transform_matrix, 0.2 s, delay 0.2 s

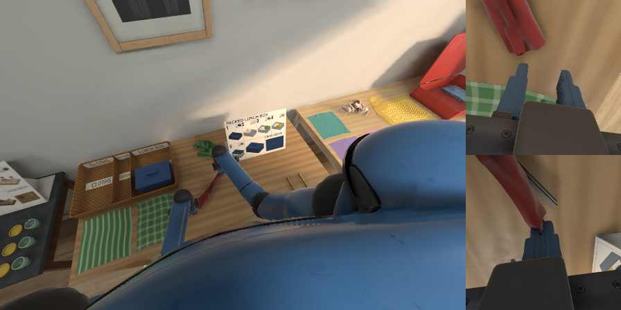R 492 -102 872, 0 0 -100, 100 -1 0, 2. L 353 113 827, 0 0 -100, -100 1 0, 38. Base. Camera 94 -24 1726, 49 -18 -85, -35 -94 0
right matrix: 0.010 1.000 0.002 0.492 1.000 -0.010 0.002 -0.102 0.002 0.002 -1.000 0.872; gripper: 0.002
left matrix: -0.007 -1.000 0.000 0.353 -1.000 0.007 0.002 0.113 -0.002 0.000 -1.000 0.827; gripper: 0.038
base: 0.000 0.000 0.000

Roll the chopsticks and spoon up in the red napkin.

right matrix: 0.009 1.000 0.003 0.492 1.000 -0.009 0.003 -0.102 0.003 0.003 -1.000 0.872
left matrix: 0.114 -0.994 0.000 0.358 -0.994 -0.114 0.002 0.111 -0.002 0.000 -1.000 0.823; gripper: 0.030
